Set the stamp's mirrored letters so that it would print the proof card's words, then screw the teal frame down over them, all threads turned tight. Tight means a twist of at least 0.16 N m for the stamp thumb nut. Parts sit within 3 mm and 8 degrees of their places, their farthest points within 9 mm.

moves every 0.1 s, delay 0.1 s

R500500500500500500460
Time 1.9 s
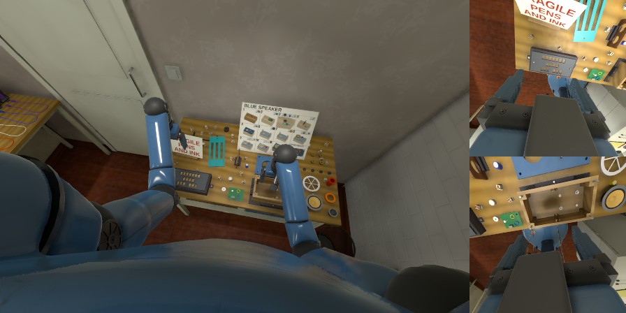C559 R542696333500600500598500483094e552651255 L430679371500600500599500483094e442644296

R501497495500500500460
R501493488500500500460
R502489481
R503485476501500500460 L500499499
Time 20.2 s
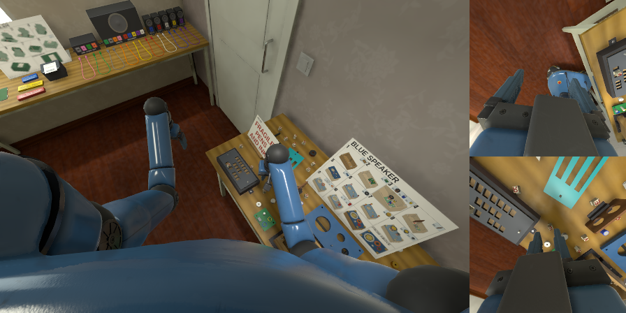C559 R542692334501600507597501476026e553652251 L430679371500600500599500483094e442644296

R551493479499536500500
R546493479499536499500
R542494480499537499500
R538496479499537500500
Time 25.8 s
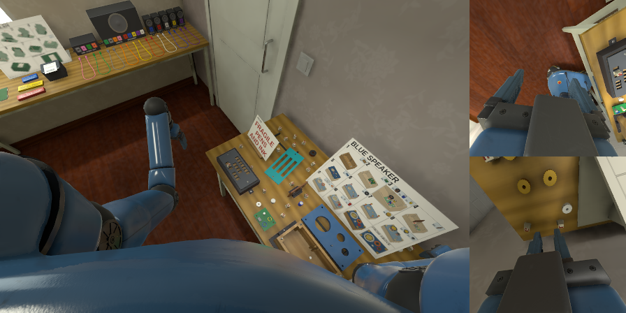C559 R683703257523597512454500589026e590646241 L430679371500600500599500483094e442644296

R503506512
R504508515
R504509516
R502510511
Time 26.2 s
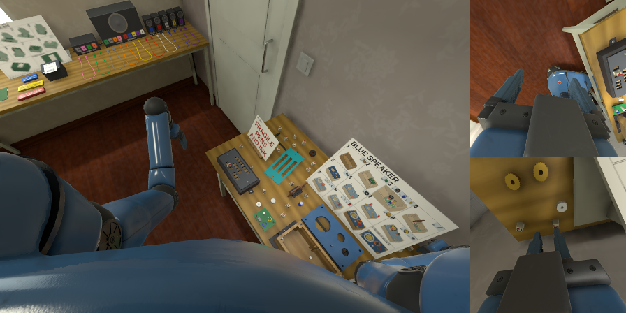C559 R684706263523597512454500589026e591645243 L430679371500600500599500483094e442644296

R501508505
R501505502501499500500
hold
R500500499500500500500
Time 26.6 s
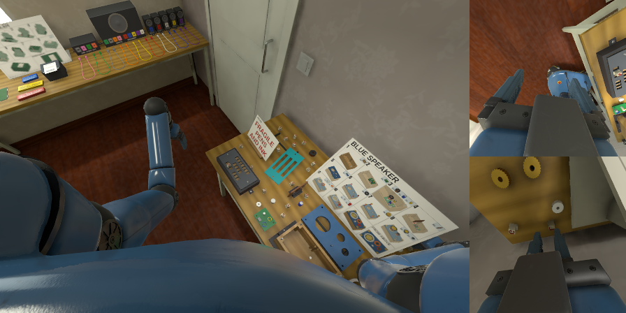C559 R685709265523597513453500588026e593645244 L430679371500600500599500483094e442644296

hold
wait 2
R501500504501500500500
R503500507
R504500508501501500500
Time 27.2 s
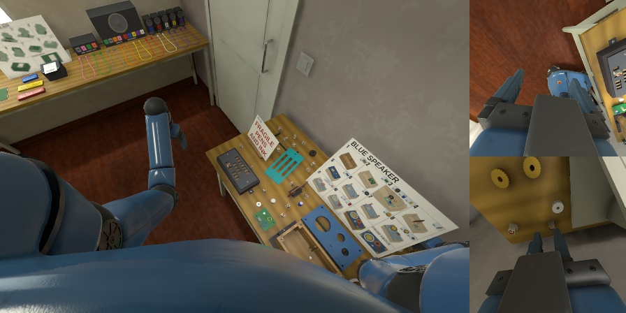C559 R685709266523596513453499588026e594644244 L430679371500600500599500483094e442644296

R503501507502501500500
R503500504
R502499502
hold
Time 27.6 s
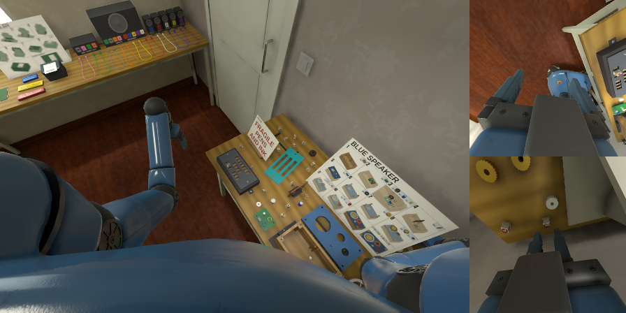C559 R686709268523596515454498589026e595643245 L430679371500600500599500483094e442644296

hold
hold
R500509501500500501500
R501517501
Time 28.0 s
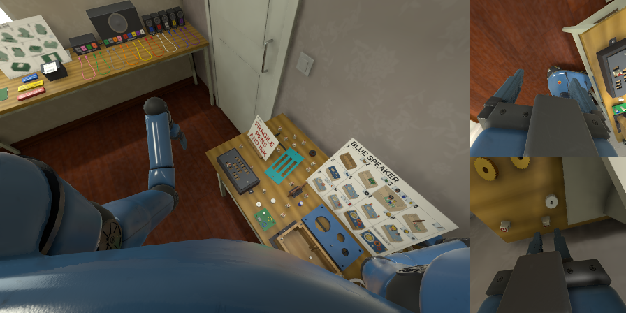C559 R686710269523596515454497589026e595643245 L430679371500600500599500483094e442644296

R501517501
R500513500500500500497
R499508500
R500503499
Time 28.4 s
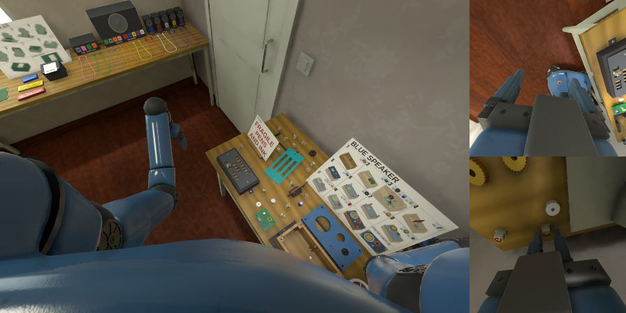C559 R686717269522597515454497589026e597642246 L430678371500600500599500483094e442644296

R500501500500500500497
R500500500
R500500500500500500497
hold
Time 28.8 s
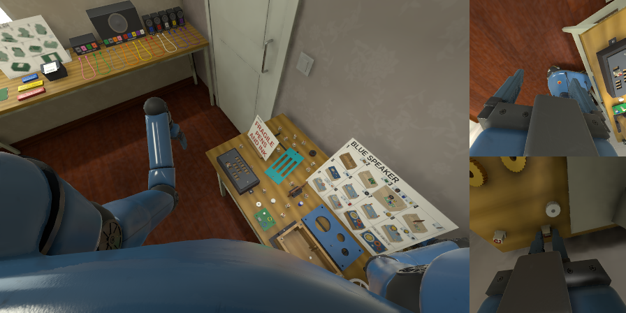C559 R687717269522596515454497589017e598642246 L430679371500600500599500483094e442644296

R500500500500500500497
hold
R499499500500500500497
hold
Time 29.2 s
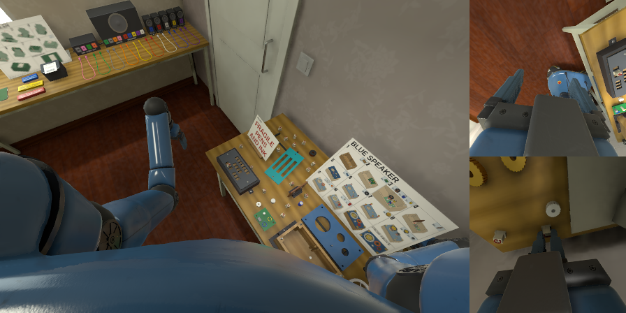C559 R687717269522596515454497589013e598642246 L430679371500600500599500483094e442644296

hold
R500494500
R500489499
R500487497
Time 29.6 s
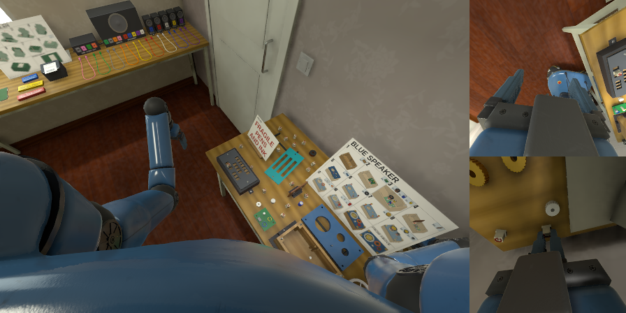C559 R686716269522596515454497589013e597642245 L430679371500600500599500483094e442644296

R499488494
R498491487
R497495481
R497497483
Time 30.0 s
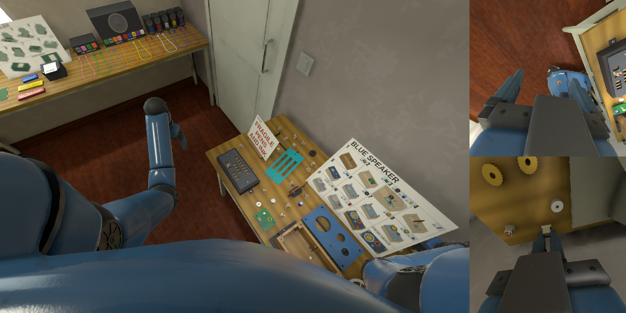C559 R686711264522596515454497589013e594644243 L430679371500600500599500483094e442644296

R498498487
R499499493
hold
hold
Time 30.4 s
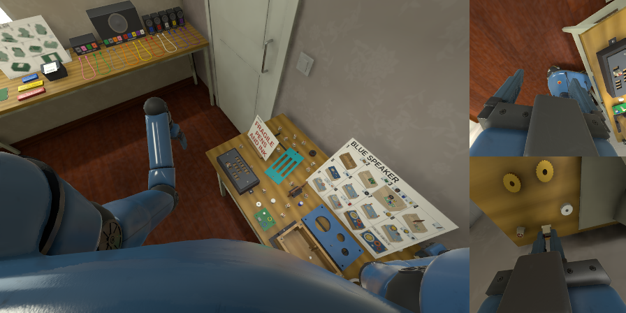C559 R685710260522596515454497589013e593644242 L430679371500600500599500483094e442644296

hold
R500495500e500495500 L500495500e500495500
R500488500e500488500 L500488500e500488500
R500481500e499482500 L500480500e500482500
R500475500e499480500 L500475499e500480501
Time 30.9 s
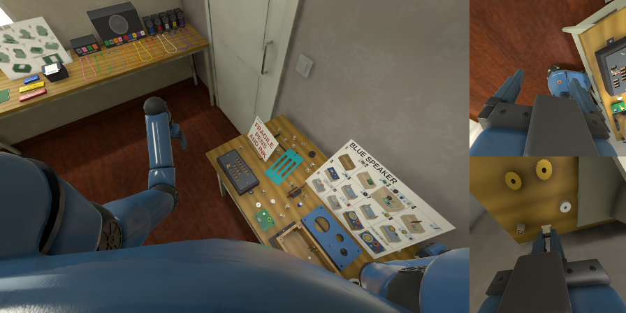C559 R685710260522596515454497589013e593645242 L430678371500600500599500483094e442645296

R499475499e499480500 L500475499e500479501
R499479499e499480500 L500479500e500480500
R500481500e500480500 L500481500e500480500
R501480500e500480500 L500480500e500480500
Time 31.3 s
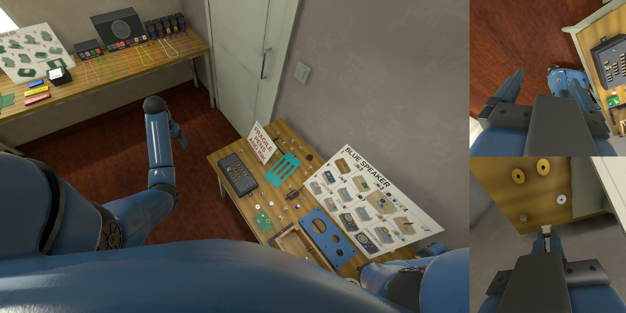C559 R685709260522596515454497589013e593645242 L430677371500600500599500483094e442644296

R500480500e500480500 L500481500e500480500
R500483500e500480500 L499483500e500480499
R500489500e501482500 L499489500e500483498
hold
